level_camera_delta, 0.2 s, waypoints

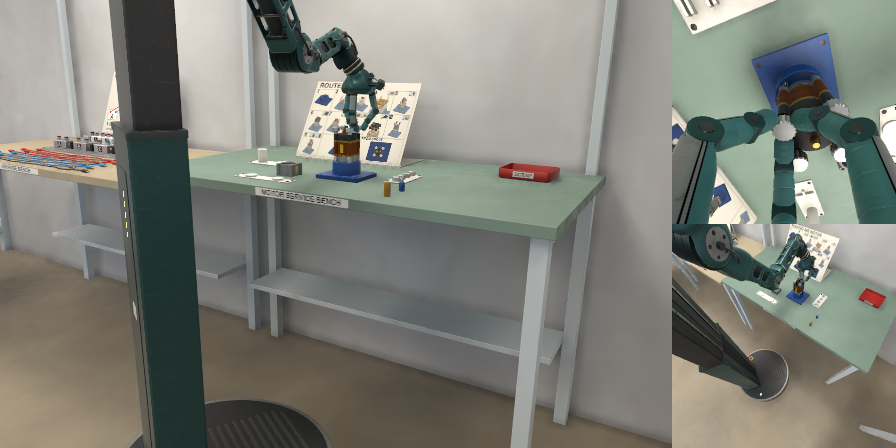R 64 165 1685, 0 100 0, -99 -1 -16, 16, tips 0 -16 151, 14 8 151, -14 8 151. Base. Camera 1166, 0 26 96, 100 0 0

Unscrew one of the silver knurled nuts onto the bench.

R500500500501440500485t500509496i487493493m513493493 B500500500
